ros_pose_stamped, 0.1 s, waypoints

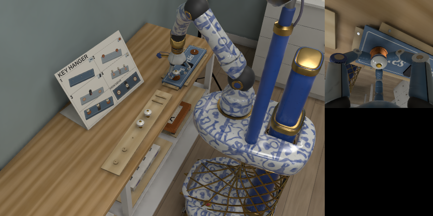R 430 -172 44, 1 -1 -100, -12 -99 0, 40, tips 0 -28 133, 24 14 133, -24 14 132. Base. Camera -153 1157 1265, 31 -63 -71, -89 -45 1
pose: {position: {x: 0.4299, y: -0.1717, z: 0.0437}, orientation: {x: 0.998, y: -0.058, z: 0.004, w: 0.003}}
gripper: {position: 0.0399}
thumb: {thumb_x: 0.0000, thumb_y: -0.0283, thumb_z: 0.1327}
index: {index_x: 0.0244, index_y: 0.0138, index_z: 0.1327}
middle: {middle_x: -0.0236, middle_y: 0.0142, middle_z: 0.1321}
base: {forward: 0.0000, left: 0.0000, turn_left: 0.000}

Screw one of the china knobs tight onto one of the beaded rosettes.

pose: {position: {x: 0.4298, y: -0.1711, z: 0.0431}, orientation: {x: 0.910, y: 0.414, z: 0.004, w: 0.002}}
gripper: {position: 0.0391}
thumb: {thumb_x: 0.0000, thumb_y: -0.0284, thumb_z: 0.1329}
index: {index_x: 0.0239, index_y: 0.0131, index_z: 0.1326}
middle: {middle_x: -0.0235, middle_y: 0.0135, middle_z: 0.1324}
base: {forward: -0.0001, left: -0.0001, turn_left: 0.000}
